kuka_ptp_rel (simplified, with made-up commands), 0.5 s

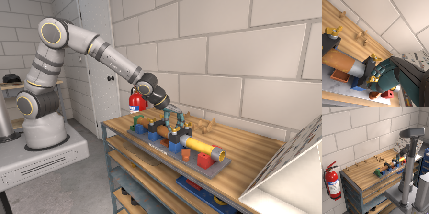R joints 57 25 16 106 24 18 -44, 452 -296 132, -1 0 -100, 93 -36 -1, 20, tips 11 23 104, 18 55 105, 4 56 106. Torso joints 576. Base. Camera -6 -749 411, 63 72 -28, 75 -66 -4

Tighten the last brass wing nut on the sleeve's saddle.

PTP_REL {A1 -52.13, A2 7.67, A3 -51.26, A4 -1.31, A5 -16.22, A6 3.95, A7 61.18}
GRIP(19.3)
SET_thumb({thumb_x 1.2, thumb_y -0.4, thumb_z 0.7})
